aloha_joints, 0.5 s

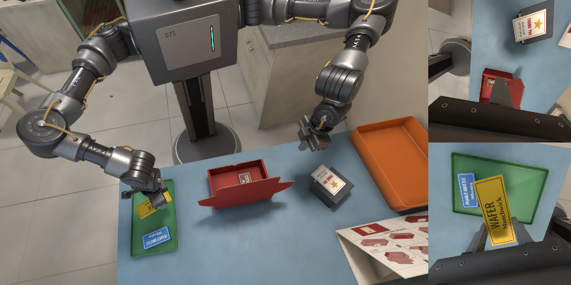R joints 96 32 -119 99 -68 -2 52, 524 -285 895, 2 -9 -100, -97 -23 0, 51. L joints 110 34 -115 96 -70 18 54, 553 262 1032, -1 -9 -100, 99 -13 0, 0. Torso joints 778. Base. Camera 810 -105 1717, -48 10 -87, 31 95 -6
[1.925, 0.588, -2.013, 1.673, -1.229, 0.317, 0.948, 0.00, 1.670, 0.561, -2.070, 1.726, -1.186, -0.040, 0.912, 0.46, 0.778, 0.000, 0.000, 0.000]

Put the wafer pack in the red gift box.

[1.933, 0.588, -2.011, 1.674, -1.234, 0.324, 0.948, 0.00, 1.689, 0.412, -2.055, 1.872, -1.189, -0.083, 0.809, 0.43, 0.774, 0.000, 0.000, 0.000]
